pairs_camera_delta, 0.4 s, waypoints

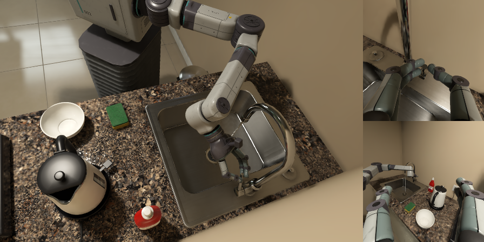R -517 -348 529, 82 55 -12, -50 61 -62, 126, tips 0 -75 146, 12 74 147, -12 74 147. L 191 171 707, 56 81 14, -68 55 -49, 9, tips 0 17 144, 12 -6 145, -12 -12 146. Camera 815, 11 -48 -87

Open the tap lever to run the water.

R: position x=+0 y=+0 z=+0 rotation rx=-0.1 ry=+0.0 rz=+0.0 | L: position x=-47 y=-43 z=-4 rotation rx=+0.8 ry=+1.5 rz=+2.4 grip=+57 thumb thumb_x=+0 thumb_y=+28 thumb_z=+1 index index_x=+0 index_y=-35 index_z=+1 middle middle_x=+0 middle_y=-29 middle_z=+0
